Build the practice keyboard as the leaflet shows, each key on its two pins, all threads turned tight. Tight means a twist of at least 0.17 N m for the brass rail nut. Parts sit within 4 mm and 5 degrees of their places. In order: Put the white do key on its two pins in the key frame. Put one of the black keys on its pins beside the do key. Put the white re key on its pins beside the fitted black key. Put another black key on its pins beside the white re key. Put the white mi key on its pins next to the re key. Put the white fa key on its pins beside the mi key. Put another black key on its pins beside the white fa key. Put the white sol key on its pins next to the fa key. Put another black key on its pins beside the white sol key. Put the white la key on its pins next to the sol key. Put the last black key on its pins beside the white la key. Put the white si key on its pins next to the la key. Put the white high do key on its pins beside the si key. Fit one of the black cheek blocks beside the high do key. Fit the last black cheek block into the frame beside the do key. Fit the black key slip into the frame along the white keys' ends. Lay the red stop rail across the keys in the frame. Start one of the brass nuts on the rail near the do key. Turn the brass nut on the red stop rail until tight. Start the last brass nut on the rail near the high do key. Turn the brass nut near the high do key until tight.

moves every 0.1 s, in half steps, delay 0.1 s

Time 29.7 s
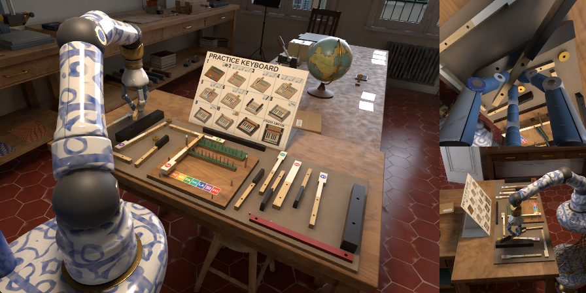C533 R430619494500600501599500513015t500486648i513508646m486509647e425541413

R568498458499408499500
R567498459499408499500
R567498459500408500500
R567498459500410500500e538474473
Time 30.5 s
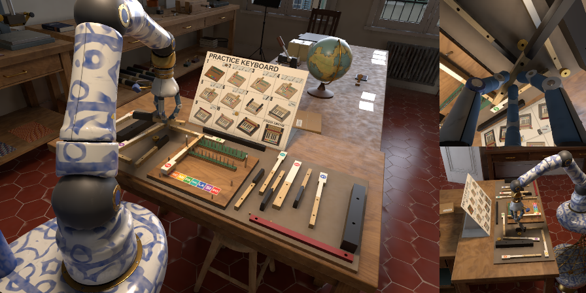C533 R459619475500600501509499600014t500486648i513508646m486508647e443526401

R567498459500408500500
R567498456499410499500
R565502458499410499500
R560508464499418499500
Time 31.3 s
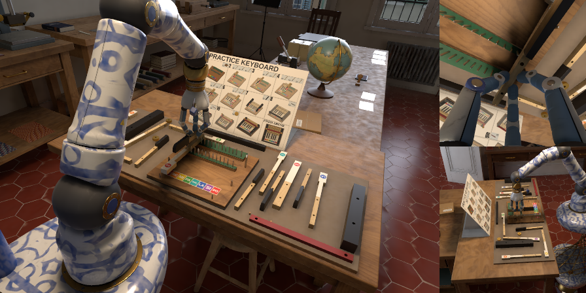C533 R483622460500600500412499548014t500486648i513508646m486508647e458522392

hold
hold
R499502501499502490500
R499506504497504483500
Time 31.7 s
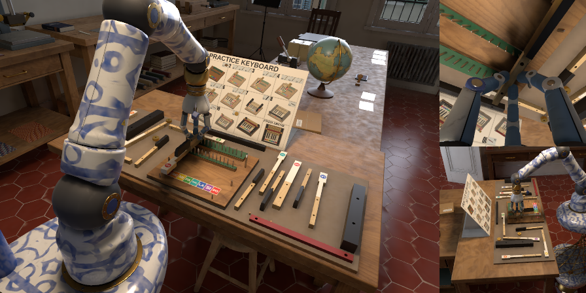C533 R483625460500600500412500547014t500486648i513508646m486508647e459523393

R499508504
R500506500499502496500
R501504499
hold
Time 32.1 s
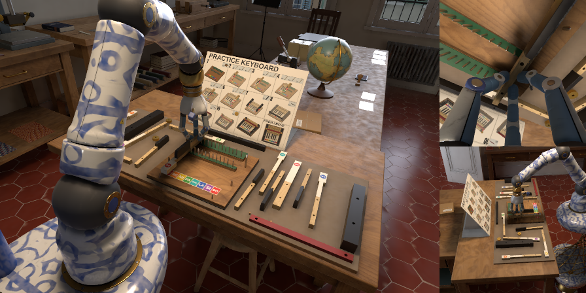C533 R484626460507600499413507549014t500486648i513508646m486508647e456523394

R500506500
R500510500
R500512500
R500510500
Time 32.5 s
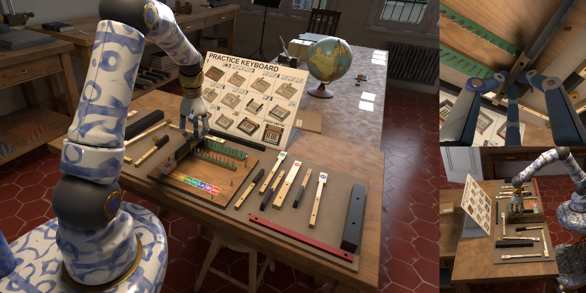C533 R484627460508600499413507549014t500486648i513508646m487508647e456524395

hold
hold
hold
R499504499499498501500
R499508499500498503500
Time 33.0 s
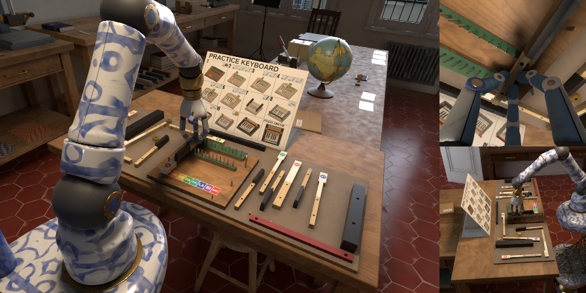C533 R484629460508600499413507549014t500486648i513508646m487508647e457524395

R500506500500498503500
hold
hold
Rt500503499i502501501m499500500
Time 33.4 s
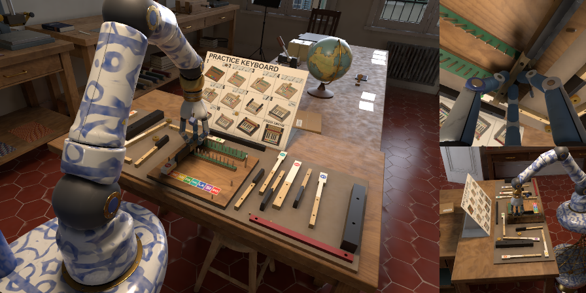C533 R483630460506600498412506547014t500486648i513508646m487508647e457525396

R501500499t500501499i501500500
Rt500499500
R500498500i501499500m499499500
Rt500499500i502500500m498500500
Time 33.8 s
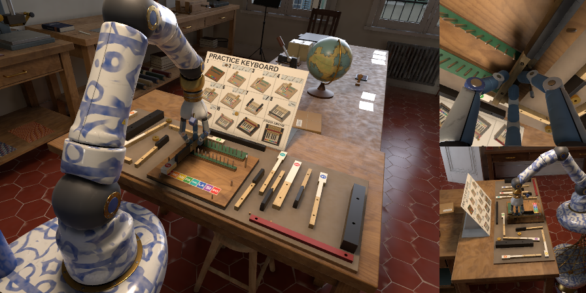C533 R483630460506600498412506547017t500484649i513509646m486510647e457525396

R500494500t500498500i503501500m497501500
R500482500t500494499i506502500m494503500
R497466500t500492498i507503500m494503500
R479452507t500495498i504502500m496501500
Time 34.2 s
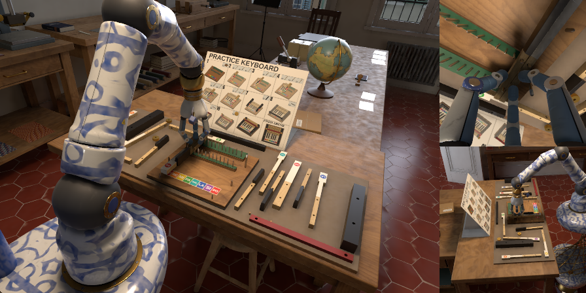C533 R483628460506600498412506547022t500481649i516510646m483510647e457524395

R453446515m499500500
R418462528500500503500
R389486539
R377500543500500503500t500501500
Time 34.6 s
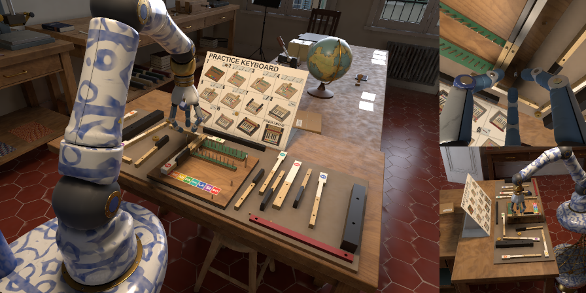C533 R473619464505600499412505547031t500476647i520512646m480512647e453522393

R372502545
R374500543501500504500
R375500542e453520532
R375500542501498504500
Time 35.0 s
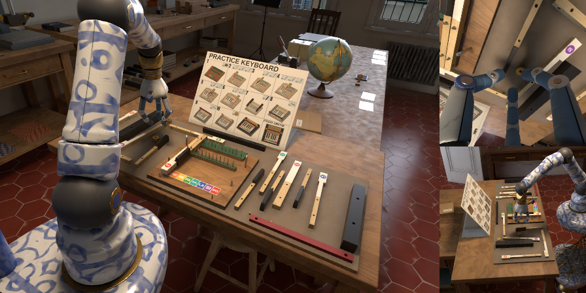C533 R447619473504600499412504548030t500477647i520512646m480512647e445525399

R374500543
R377500543501500504500
R374500543
R377502543503500503500
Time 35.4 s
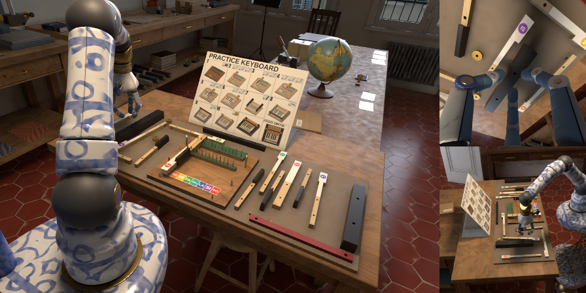C533 R420619483502600499412502547030t500477647i520512646m480512647e434532407

R384506542503500503500
R418530531
R455554517
R483556506
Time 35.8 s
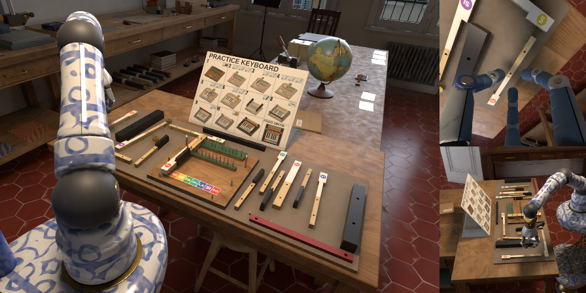C533 R396621491501600499412501547030t500477647i520512646m480512647e423545416

R497542500
R503524500
R501508501
hold
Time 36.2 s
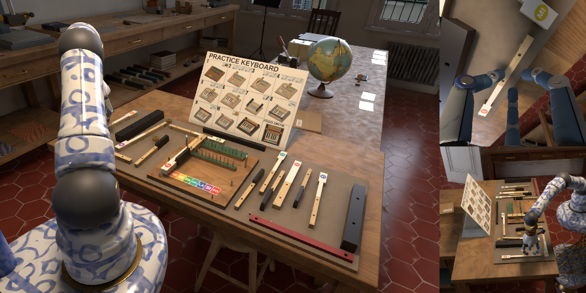C533 R394631492501600500412501547030t500477647i520512646m480512647e422548418

hold
R501508499500500503500
R501520499
R501530499
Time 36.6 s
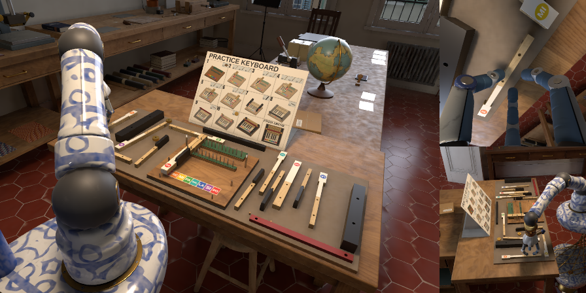C533 R394632492500600500412500547030t500477647i520512646m480512647e422548418

R499536499
R499532499
R500522500
R500512500
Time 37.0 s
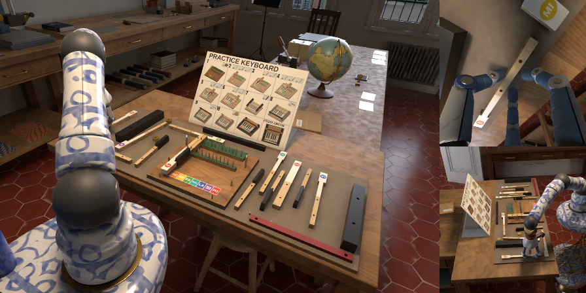C533 R394638491499600500412500547030t500477647i520512646m480512647e422550419

hold
hold
hold
Rt500511500i496498500m503498500
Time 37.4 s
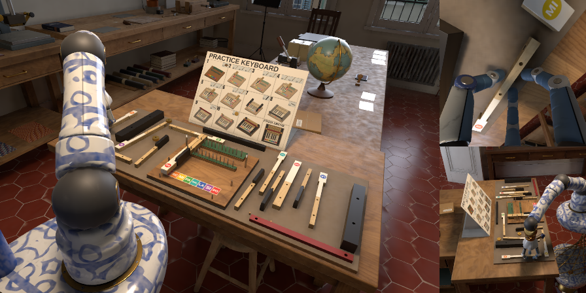C533 R394640491499600500412499547030t500477647i520512646m480512647e422551420

hold
Rm503498500
Rt500508499i498498500
Rt500510497i498496500m503497499
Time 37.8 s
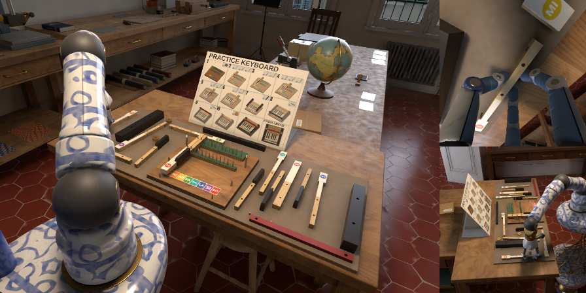C533 R394640491499600500412499547022t500485648i517511647m482511647e422551420

Rt500512496i497494500m505495499
Rt500513495i496492499m506493498
Rt500513493i496490498m506491497
Rt500513492i495488496m506490496
Rt500513490i495487494m505488494
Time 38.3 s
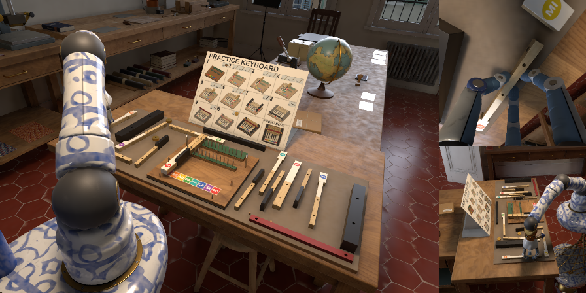C533 R394640491499600500412499547019t500488648i517512648m484511648e422551420

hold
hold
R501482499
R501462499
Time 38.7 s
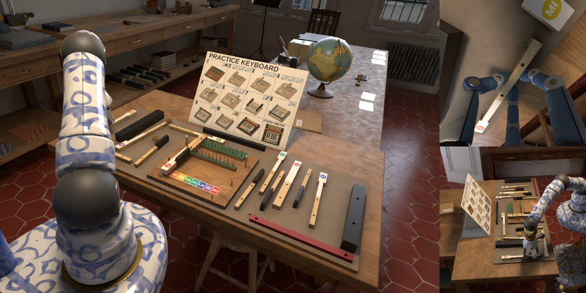C533 R394640491499600500412499547018t500486646i516509646m484510646e422551420

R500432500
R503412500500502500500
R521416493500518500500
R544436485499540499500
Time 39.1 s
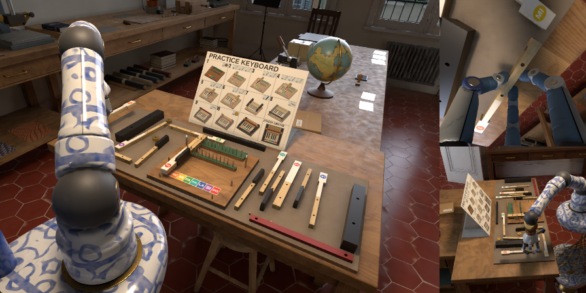C533 R394627491499600500412499547018t500486646i516509646m485509646e423546417

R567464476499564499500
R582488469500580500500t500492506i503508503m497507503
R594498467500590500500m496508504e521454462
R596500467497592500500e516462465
